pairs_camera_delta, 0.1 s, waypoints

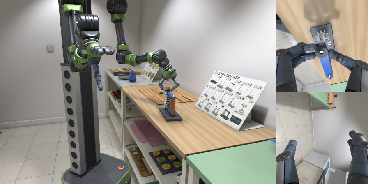R -126 -76 679, 40 65 -65, 21 -75 -62, 126, tips 0 -75 146, 12 74 147, -12 74 147. L 201 -6 1285, -2 96 26, 98 7 -19, 25, tips 0 22 130, 12 -20 131, -12 -20 131. Base. Camera 482, 1 -96 -26

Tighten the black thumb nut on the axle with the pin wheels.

R: position x=+0 y=+1 z=-1 rotation rx=+0.0 ry=+0.0 rz=+0.1 index index_x=+0 index_y=+0 index_z=+0 middle middle_x=+0 middle_y=+0 middle_z=+0 | L: position x=+1 y=+0 z=+0 rotation rx=+0.7 ry=-57.5 rz=-15.8 grip=+3 thumb thumb_x=+0 thumb_y=+1 thumb_z=+0 index index_x=+0 index_y=-2 index_z=+0 middle middle_x=+0 middle_y=-2 middle_z=+0 | base forward=+0 left=+0 turn_left=+0.0
